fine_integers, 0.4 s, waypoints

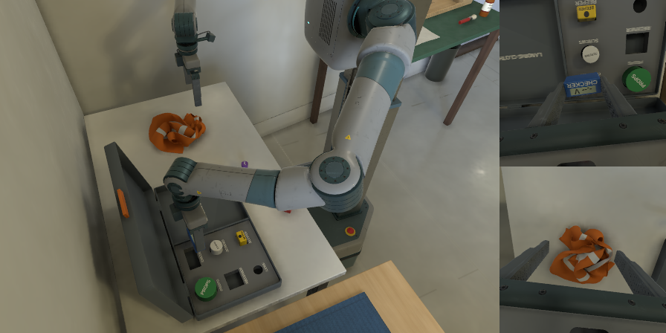R 501 -193 168, 0 0 -100, -1 100 0, 128. L 637 361 102, -1 -1 -100, -12 99 -1, 65. Base. Camera 680 922 1005, -22 -63 -75, -94 33 1
50145,-19284,16766,-128,31389,-57,12800,63697,36052,10172,1928,-31288,98,6493,0,0,0

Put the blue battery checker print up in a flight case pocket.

50142,-19279,16774,-129,31394,-28,12800,66271,38035,6853,968,-31438,44,5532,-12,-6,2
